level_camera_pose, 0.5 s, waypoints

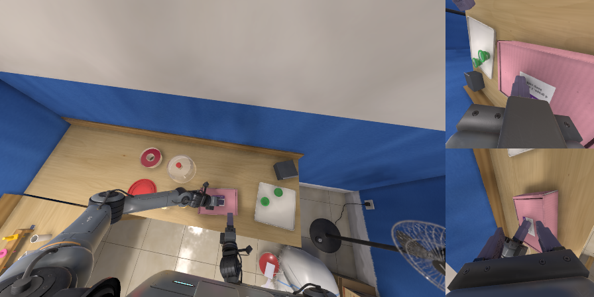R 37 861 -25, 3 61 79, -3 79 -61, 66. L -6 953 69, 64 77 -2, -76 64 10, 0. Base. Head 10 66. Camera 1046, 0 91 41, 100 0 0
R509715244503561579497579439066 L498738267564577498424564510000 B500500500 E500500

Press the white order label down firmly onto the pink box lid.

R509715244504561579497579439066 L493740267564577498424564510000
